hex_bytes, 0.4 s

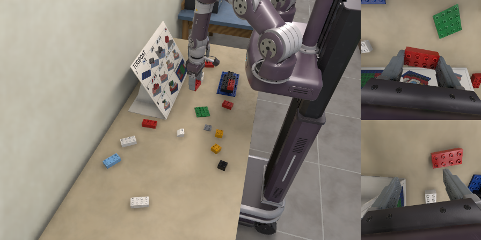R 114 893 1370, 1 100 -1, 100 -1 -1, 86. L 84 847 1089, 0 100 -2, -43 -2 -90, 62. Base. Camera 954, 1 71 71, 100 -2 0

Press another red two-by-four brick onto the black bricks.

80080080080080080015F82346486080880D606746800800800
